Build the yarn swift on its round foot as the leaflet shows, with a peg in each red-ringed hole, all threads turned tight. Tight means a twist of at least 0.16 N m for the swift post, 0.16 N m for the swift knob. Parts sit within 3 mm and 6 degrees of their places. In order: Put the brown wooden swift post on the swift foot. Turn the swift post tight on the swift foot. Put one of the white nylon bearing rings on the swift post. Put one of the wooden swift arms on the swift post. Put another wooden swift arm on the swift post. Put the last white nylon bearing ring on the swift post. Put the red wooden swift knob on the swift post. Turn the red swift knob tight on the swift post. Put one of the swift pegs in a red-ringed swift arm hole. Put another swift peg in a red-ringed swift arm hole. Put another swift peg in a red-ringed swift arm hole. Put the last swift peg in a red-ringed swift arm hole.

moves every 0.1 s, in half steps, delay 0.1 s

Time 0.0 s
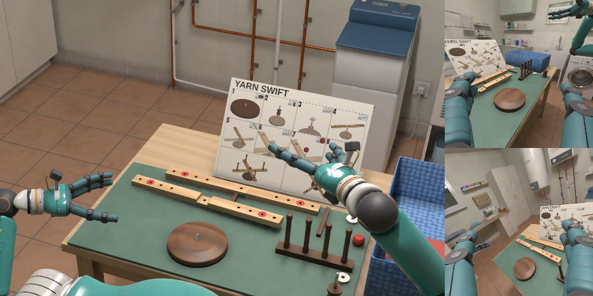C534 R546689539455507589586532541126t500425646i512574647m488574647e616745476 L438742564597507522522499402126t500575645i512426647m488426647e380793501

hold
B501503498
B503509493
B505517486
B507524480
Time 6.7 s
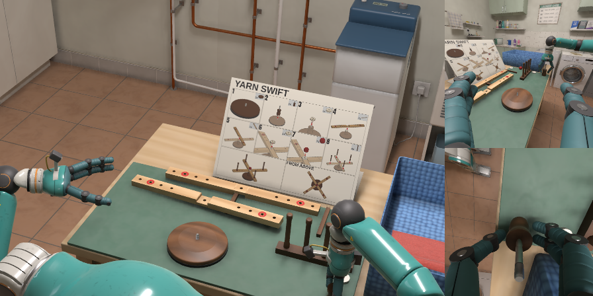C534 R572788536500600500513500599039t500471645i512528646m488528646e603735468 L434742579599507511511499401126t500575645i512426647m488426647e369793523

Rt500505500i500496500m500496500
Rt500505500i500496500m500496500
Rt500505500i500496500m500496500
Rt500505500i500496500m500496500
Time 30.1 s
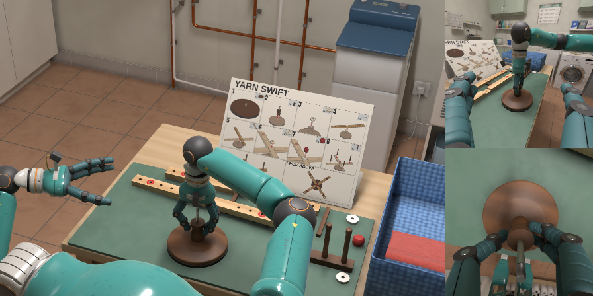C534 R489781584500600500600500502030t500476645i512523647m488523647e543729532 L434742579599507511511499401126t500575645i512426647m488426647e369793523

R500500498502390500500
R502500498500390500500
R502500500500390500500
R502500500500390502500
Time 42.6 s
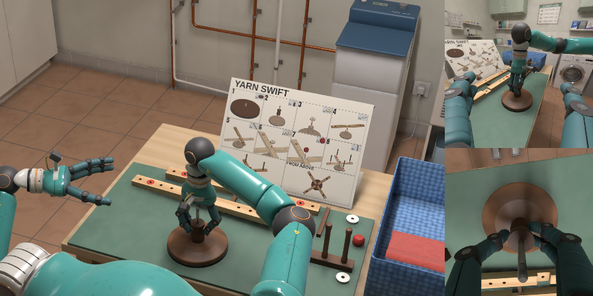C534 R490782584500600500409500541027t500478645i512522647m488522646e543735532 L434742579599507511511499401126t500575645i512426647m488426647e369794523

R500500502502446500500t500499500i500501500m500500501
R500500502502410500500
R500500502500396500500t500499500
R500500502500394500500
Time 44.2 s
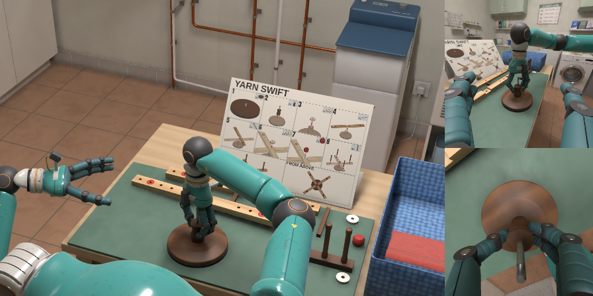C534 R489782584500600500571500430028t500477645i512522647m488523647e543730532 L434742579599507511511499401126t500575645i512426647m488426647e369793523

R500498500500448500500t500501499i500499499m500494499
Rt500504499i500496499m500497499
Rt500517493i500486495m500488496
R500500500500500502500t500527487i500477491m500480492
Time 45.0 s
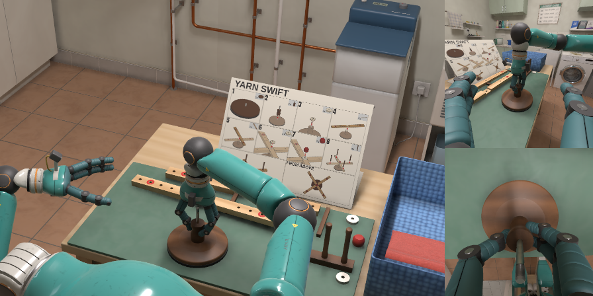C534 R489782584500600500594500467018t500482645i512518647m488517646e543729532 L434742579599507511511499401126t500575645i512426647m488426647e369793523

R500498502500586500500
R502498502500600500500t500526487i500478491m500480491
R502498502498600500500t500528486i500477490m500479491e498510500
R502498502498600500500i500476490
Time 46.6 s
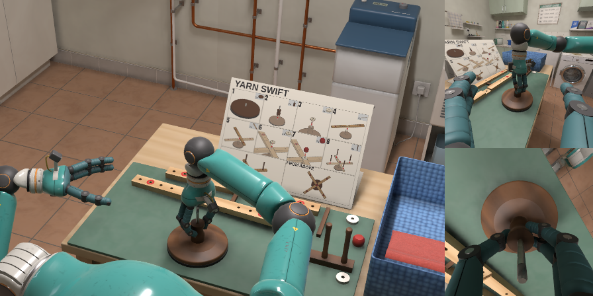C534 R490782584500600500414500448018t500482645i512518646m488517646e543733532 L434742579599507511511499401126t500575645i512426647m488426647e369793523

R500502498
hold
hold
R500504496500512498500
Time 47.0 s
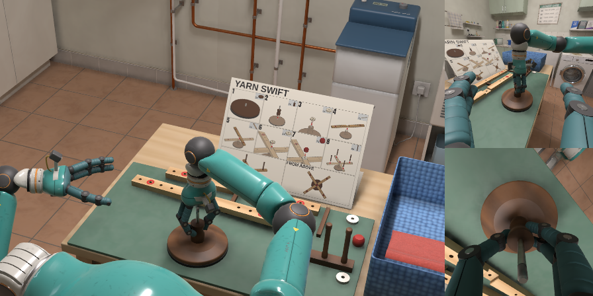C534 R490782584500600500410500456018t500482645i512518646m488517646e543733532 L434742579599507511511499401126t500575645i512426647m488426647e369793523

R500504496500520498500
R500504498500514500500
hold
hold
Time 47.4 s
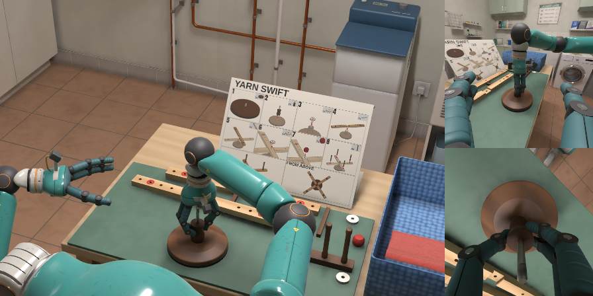C534 R490782584500600501407500464018t500482645i512518646m488517646e543733532 L434742579599507511511499401126t500575645i512426647m488426647e369793523

Rt500527487i500477491m500479491
Rt500517493i500488496m500487496
Rt500496504i500506503m500507503
Rt500463506i500531505m500532505
R500506498t500448502i500551501m500552501
Rt500454498i500546498m500546498
Rt500474495i500528495m500528495
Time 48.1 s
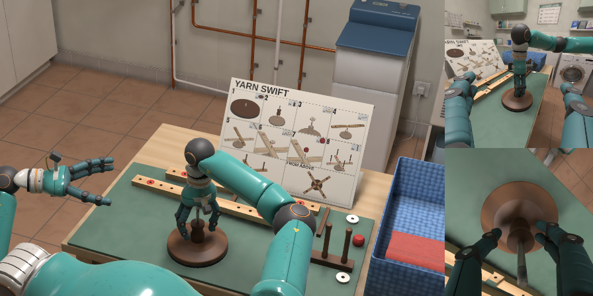C534 R490782584500600500406500465074t500453652i512544652m488544652e543733532 L434742579599507511511499401126t500575645i512426647m488426647e369794523

Rt500489496i500513496m500513496
Rt500494497
R500496500t500501498i500499499m500498499
R500476500t500511499i500489499m500489499
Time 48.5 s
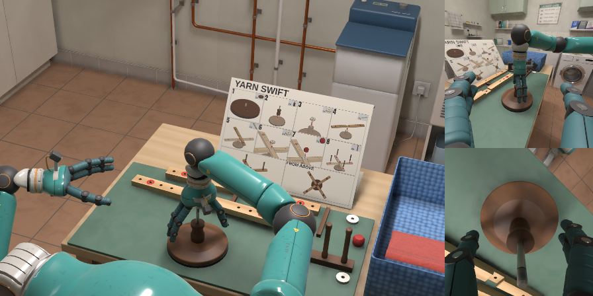C534 R490783584500600500406500465126t500426646i512573647m488573647e543733532 L434742579599507511511499401126t500575645i512426647m488426647e369793523

R500452500t500512500m500489500
R500426500t500511499i500490499m500489499
R500410500500502500500t500508500i500489500m500489500e496432500
R500396498t500506500i500488500m500489500e492410498
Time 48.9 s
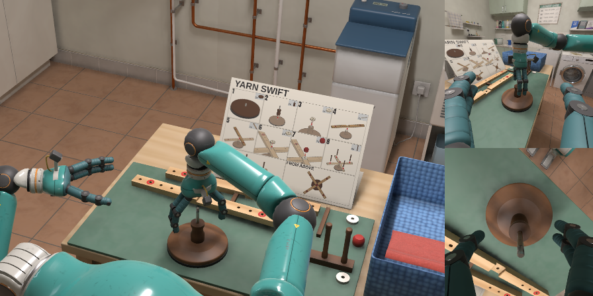C534 R490773584500600500406500465106t500438646i512561647m488561647e543728532 L434742579599507511511499401126t500575645i512426647m488426647e369793523

R500394498t500505500i500488500m500488500e486406493
R502390498t500506500i500488498m500488497e482410489
R508394498t500507500i500488493m500488493e485418483
R532406491498502500500t500508500i500487488m500487486e505424476
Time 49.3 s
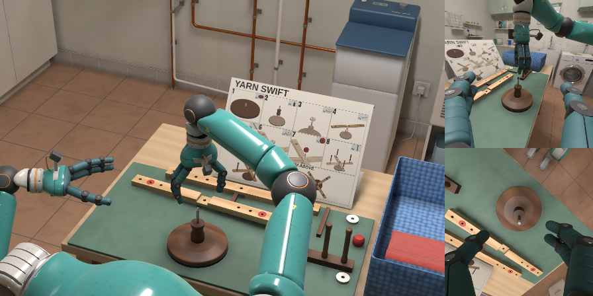C534 R490750584500600501406500466084t500446646i512547646m488546646e540708530 L434742579599507511511500401126t500575645i512426647m488426647e369793523

R559422482t500509498i500488486m500488487e535436469
R585452473500502500500t500509494i500496493m500496493e566454460 Le502496498
R599478468t500509491i500497495m500497496e586472455
R605498468t500510487i500498498e588490455
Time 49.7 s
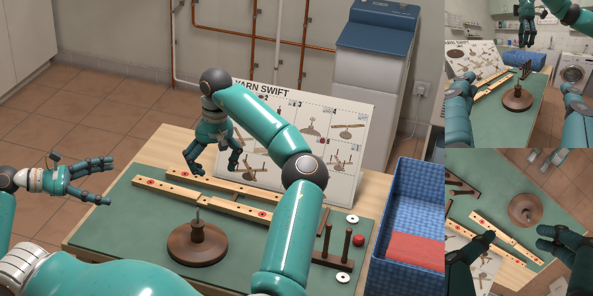C534 R502733580500600500406500467058t500456644i512532632m488531632e547694524 L434742579599507511511500401126t500575645i512426647m488426647e369793523

R603498468t500511493i500498499m500499499e584502455
R603498466t500511499i500492497m500492497e578504453
R605504466500502500500t500498501i500499500m500499500
R603500468t500499496i500501500m500501500
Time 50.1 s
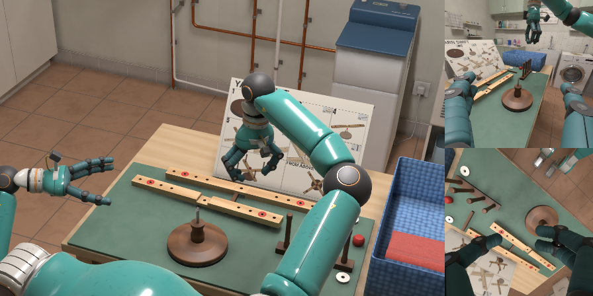C534 R525733573500600500406500467042t500469634i512529630m488529630e566694514 L434742579599507511511499401126t500575645i512426647m488426647e369794523

R603500468t500499495i500503501m500503501
R605500468t500506498i500495499m500496499
R603498468498502498500t500499500i500501500m500501500
R603500468t500499499
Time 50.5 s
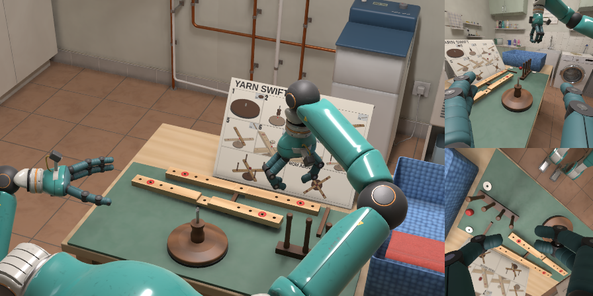C534 R548732566500600500405500468041t500470630i512529630m488528630e580696502 L434742579599507511511499401126t500575645i512426647m488426647e369794523

R603502468
R601516470500502500500
R591536473
R565566480e530524457
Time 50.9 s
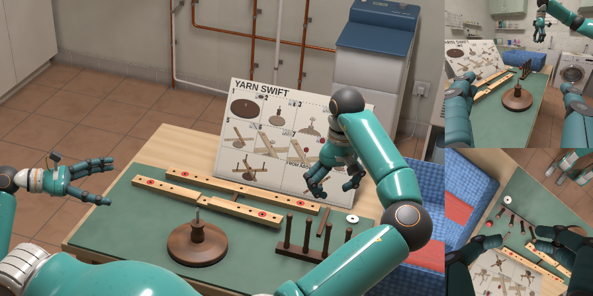C534 R571734559500600500405500469044t500469629i512530630m488529630e589698491 L434742579599507511511499401126t500575645i512426647m488426647e369794523

R539590487e525530467
R516604495500502498500e521536479
R504608500e514532489
R500608502500502500500e514538495
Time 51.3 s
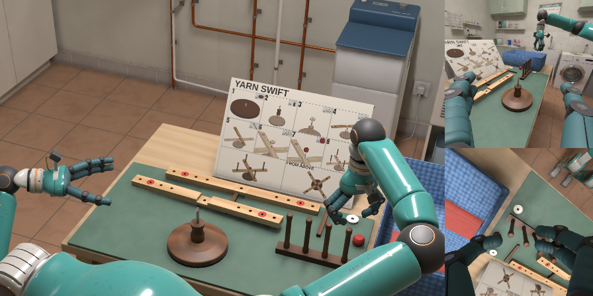C534 R581752556500600500405500470044t500469629i512530630m488530630e595705484 L434742579599507511511499401126t500575645i512426647m488426647e369794523

R500606500e510544498
R500598500
R500584502
R500570498500502500500
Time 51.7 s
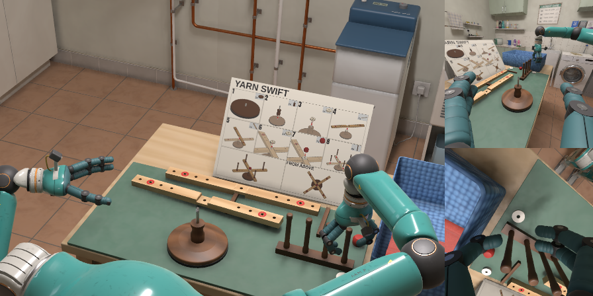C534 R581774557500600500404500471044t500469629i512530630m488530630e597713484 L434742579599507511511500401126t500575645i512426647m488426647e369793523

R500546500
R500524500
hold
hold
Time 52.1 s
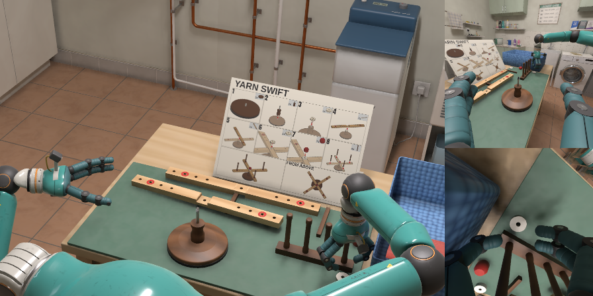C534 R581786556500600500404500471044t500469629i512530630m488530630e598718484 L434742579599507511511499401126t500575645i512426647m488426647e369794523

hold
R502516500
R502536500
R502544500500500502500
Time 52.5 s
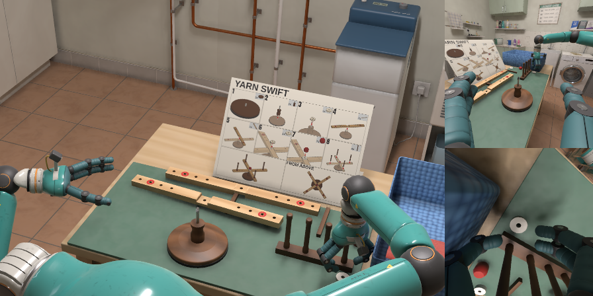C534 R581788556500600500404500471044t500469629i512530630m488530630e598718484 L434742579599507511511499401126t500575645i512426647m488426647e369793523

R502540500
R500534500
R500526500
R500514500
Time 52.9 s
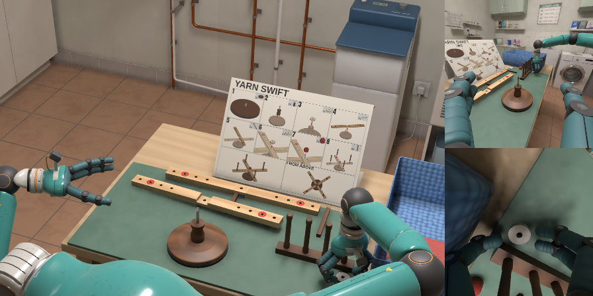C534 R581797556500600500404500471044t500469629i512530630m488530630e598722485 L434742579599507511511499401126t500575645i512426647m488426647e369793523

R500504500
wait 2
R500502500
R500508500
R500510500t500506500i500495500m500495500
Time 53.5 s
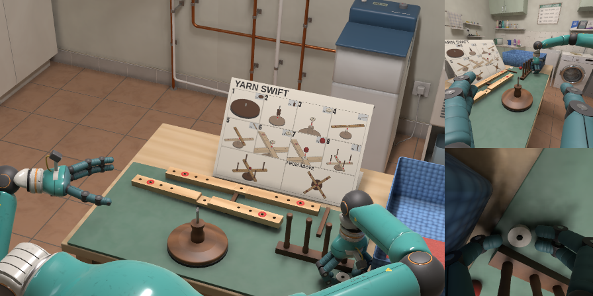C534 R581798556500600500404500471044t500469629i512530630m488530630e598723485 L434742579599507511511499401126t500575645i512426647m488426647e369793523

hold
hold
R500504500t500503500i500495500m500496500
R498506500i500495500m500496500
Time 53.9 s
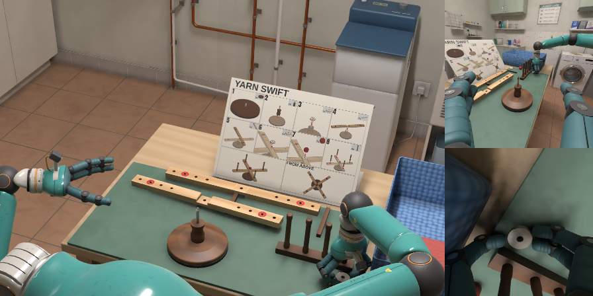C534 R581799557500600500404500471035t500474629i512526630m488525630e598723485 L434742579599507511511499401126t500575645i512426647m488426647e369793523

Rt500502501m500496501
Rt500502501i500496501m500496501
R500506500t500503501i500496501m500496501
R500508500t500499500i500501500m500495500
Rt500498500i500501500m500498500
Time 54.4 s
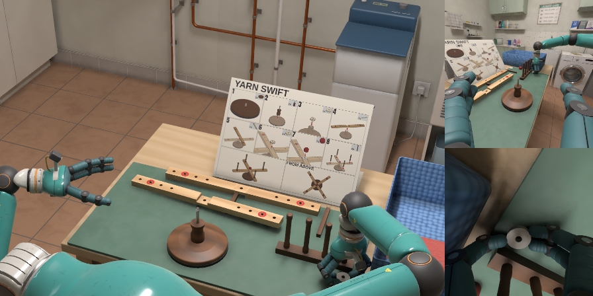C534 R581799557500600500404500471028t500476629i512521631m488520631e598723485 L434742579599507511511499401126t500575645i512426647m488426647e369793523

Rt500502499i500498499m500498499
R502506500t500506499i500495499m500497499
Rt500508498i500493498m500495498
hold
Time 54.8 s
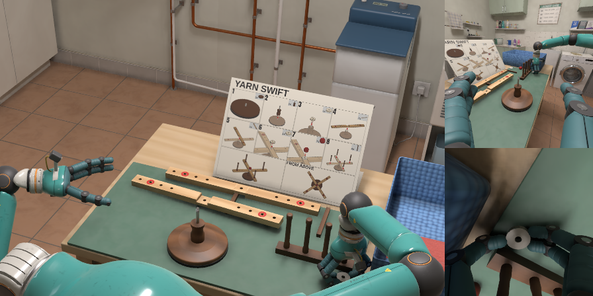C534 R581799557500600500404500471026t500476628i512520630m488519630e598724485 L434742579599507511511499401126t500575645i512426647m488426647e369794523

Rt500508498i500493498m500494498
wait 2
R500484498
R500460498500498500500
R500430500500496500500
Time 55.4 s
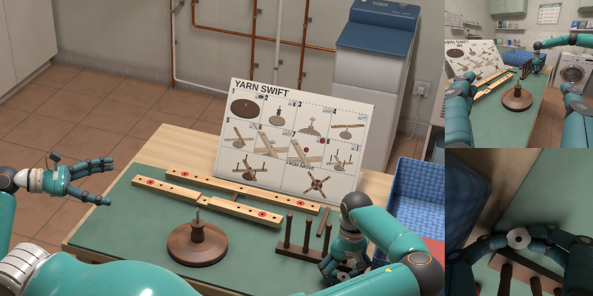C534 R581798556500600500404499471025t500477629i512520631m488519631e598723485 L434742579599507511511499401126t500575645i512426647m488426647e369794523

R498414500500492500500
R496402502500488500500
R492400502500488500500
R474406507500486500500
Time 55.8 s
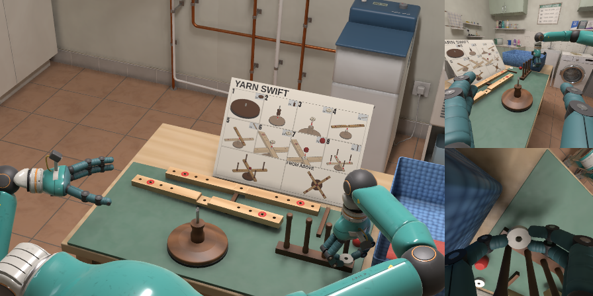C534 R581780557500600500406500466025t500477629i512520631m488519631e598716483 L434742579599507511511500401126t500575645i512426647m488426647e369793523

R451420516500484500500
R425448525498484500500
R411476531498486500500e470484553
R403492532500486500500
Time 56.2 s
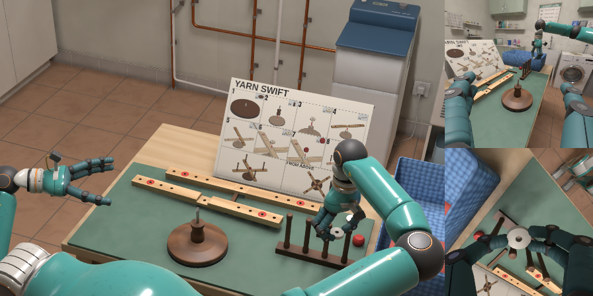C534 R571763560500600500410500456025t500477629i512520631m488519631e594711489 L434742579599507511511500401126t500575645i512426647m488426647e369793523

R401498532500488500500
R399502532500488500500
R401500532500488500500
R401500532500488502500
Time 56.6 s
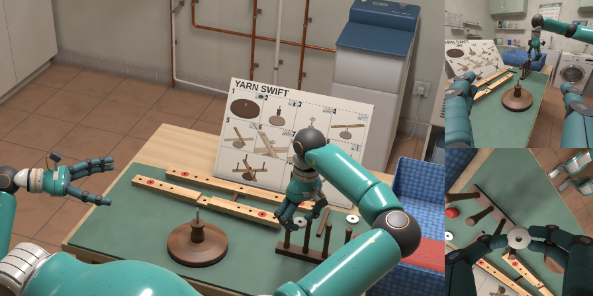C534 R549762567500600500415500447025t500477629i512520631m488519631e586710502 L434742579599507511511499401126t500575645i512426647m488426647e369793523

R403500532500488502500
R401502532500488500500
R401502534502488500500
R403500534502488500500
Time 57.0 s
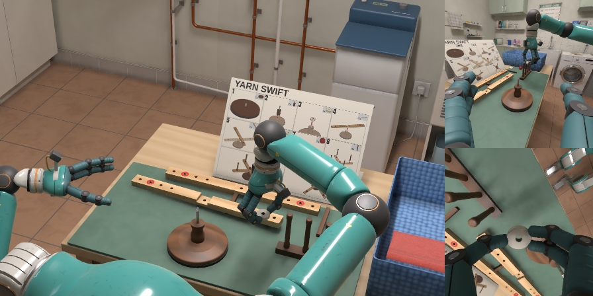C534 R527762574500600499420500439025t500477629i512520631m488519631e573710515 L434742579599507511511499401126t500575645i512426647m488426647e369793523

R401500532500488500500
R401500532500488500500
R403500532502488502500
R413502529502488502500
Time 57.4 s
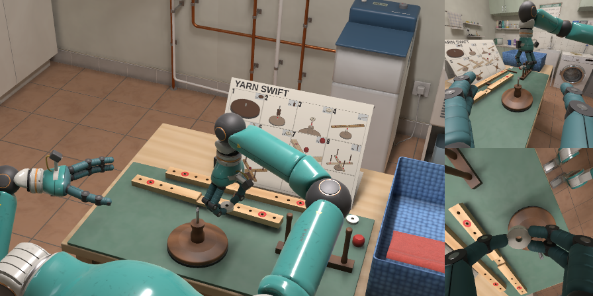C534 R505762581500600499426500432025t500477629i512520631m488519631e556710526 L434742579599507511511499401126t500575645i512426647m488426647e369793523

R425504525500488500500
R445508518
R466510511
R484508505
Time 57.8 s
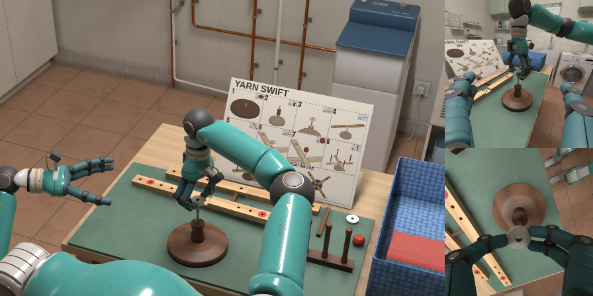C534 R489763586500600499432500427025t500477629i512520631m488519631e539711531 L434742579599507511511499401126t500575645i512426647m488426647e369793523

R494504502
hold
hold
hold
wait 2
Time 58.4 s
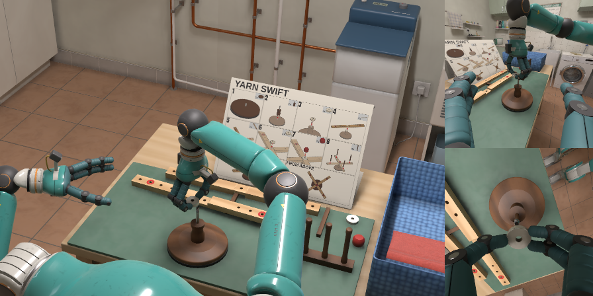C534 R486764587500600500432500427025t500477629i512520631m488519631e537712532 L434742579599507511511499401126t500575645i512426647m488426647e369793523

R502502500
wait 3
R502500500
R504500496t500506498i500492496m500493497
R508502492
